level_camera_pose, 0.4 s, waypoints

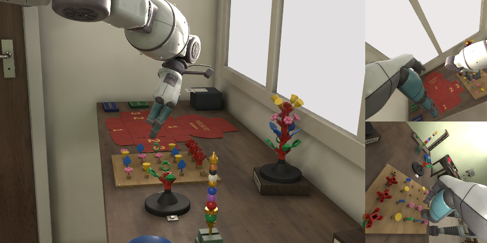R -68 367 1206, -35 94 3, -11 -1 -99, 9, tips 21 38 153, 23 79 155, 9 54 93. L -212 -74 1423, 0 100 0, -97 0 -24, 119, tips 22 14 152, 30 -130 154, 6 -130 154. Camera 463, 1 27 96, 100 -2 0
R483592552465594503489499401009t500500500i500500500m500500500 L447482606500600500403500476119t500500500i500500500m500500500

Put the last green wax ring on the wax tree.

R484599561468594487509489401008t500500501i501499501
